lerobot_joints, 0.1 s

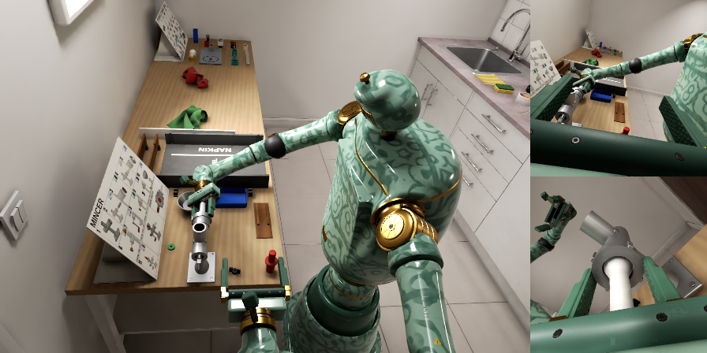R joints 56 22 -62 45 -54 88 -96, 547 -58 937, -6 100 0, 77 4 -64, 59. L joints 41 85 -43 105 -26 81 -121, 397 281 1163, 6 -100 0, -100 -6 0, 110. Torso joints 347. Base. Camera 439 743 1811, -8 -76 -65, -100 3 8
{"right_j1.pos": 56.4, "right_j2.pos": 21.9, "right_j3.pos": -62.3, "right_j4.pos": 45.4, "right_j5.pos": -54.0, "right_j6.pos": 88.4, "right_j7.pos": -95.7, "right_grip.pos": 53, "left_j1.pos": 41.4, "left_j2.pos": 85.4, "left_j3.pos": -43.1, "left_j4.pos": 105.1, "left_j5.pos": -26.3, "left_j6.pos": 80.9, "left_j7.pos": -120.7, "left_grip.pos": 100, "t1.pos": 346.7, "forward.pos": 0.0, "left.pos": 0.0, "turn_left.pos": 0.0}

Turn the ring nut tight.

{"right_j1.pos": 56.3, "right_j2.pos": 22.1, "right_j3.pos": -62.4, "right_j4.pos": 45.8, "right_j5.pos": -53.8, "right_j6.pos": 88.1, "right_j7.pos": -94.0, "right_grip.pos": 44, "left_j1.pos": 41.3, "left_j2.pos": 85.4, "left_j3.pos": -43.1, "left_j4.pos": 105.2, "left_j5.pos": -26.3, "left_j6.pos": 80.9, "left_j7.pos": -120.7, "left_grip.pos": 100, "t1.pos": 346.8, "forward.pos": 0.0, "left.pos": -0.1, "turn_left.pos": 0.0}
